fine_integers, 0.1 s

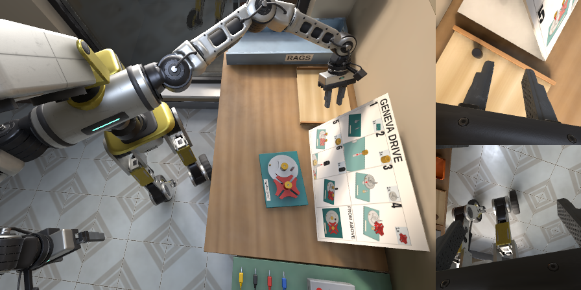R 344 -211 235, 0 0 -100, 0 -100 0, 110. L 240 718 117, 47 -10 -88, -22 -97 -1, 35. Base. Camera 497 197 824, -39 8 -92, 42 90 -10
34369,-21115,23491,-31406,11,-7,11000,23963,71831,11658,29811,-3425,7628,3466,0,0,0

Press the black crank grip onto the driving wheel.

34376,-21115,23486,-31411,10,-2,11000,26934,75321,10562,30374,383,8526,3466,0,3,4
